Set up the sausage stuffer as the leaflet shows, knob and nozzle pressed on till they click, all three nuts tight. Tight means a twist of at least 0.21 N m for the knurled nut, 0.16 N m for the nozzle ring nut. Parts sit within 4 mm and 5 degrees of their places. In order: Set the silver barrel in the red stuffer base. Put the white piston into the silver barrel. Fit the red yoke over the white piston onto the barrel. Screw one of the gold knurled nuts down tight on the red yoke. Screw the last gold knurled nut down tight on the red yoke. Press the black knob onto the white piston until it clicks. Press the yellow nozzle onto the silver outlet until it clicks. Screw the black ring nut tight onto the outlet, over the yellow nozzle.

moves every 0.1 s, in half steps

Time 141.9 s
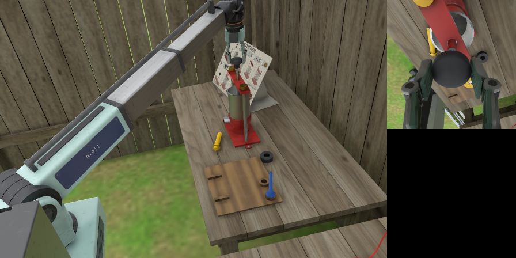C535 R525644569500600500597500476046e510592550

R500514500
R500518500
R500518500
R500514500
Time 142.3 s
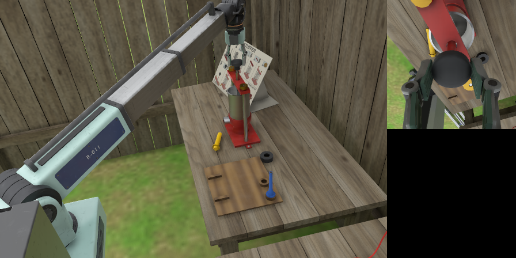C535 R525646569500600500597500476046e510594550

hold
R500504500
hold
hold
hold
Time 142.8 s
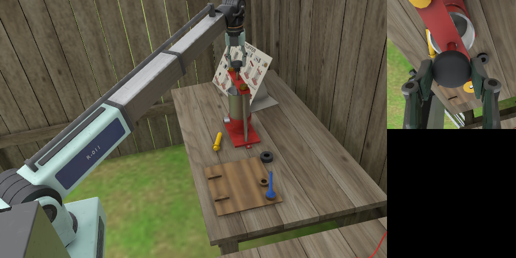C535 R525647569500600500597500476046e510595550

R500506500
R500514500
R500520500
R500524500
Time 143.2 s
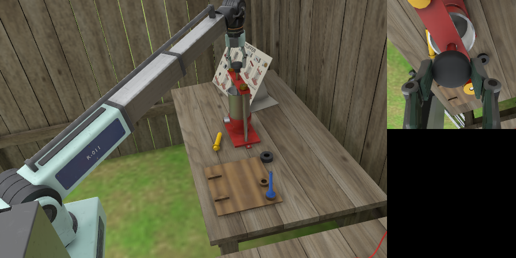C535 R525648569500600500597500476046e510596550

R500524500
R501530502
R501534502
R501536502
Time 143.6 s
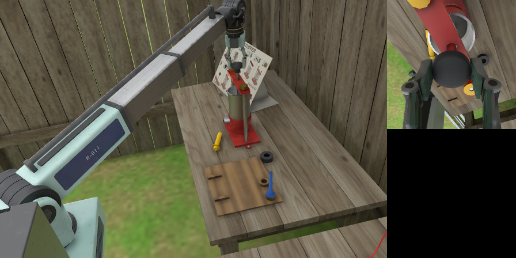C535 R525649569500600501597500476046e510597550

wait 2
R501526502
R501516502
R501506502
R501500502
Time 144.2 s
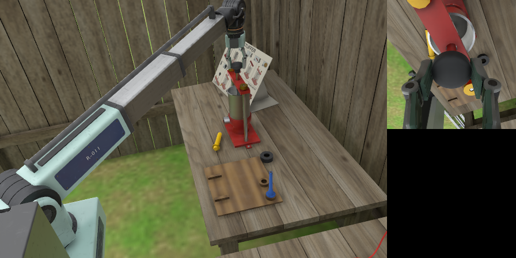C535 R525649569500600501597500477046e510597550

R500498503
hold
hold
R500498500
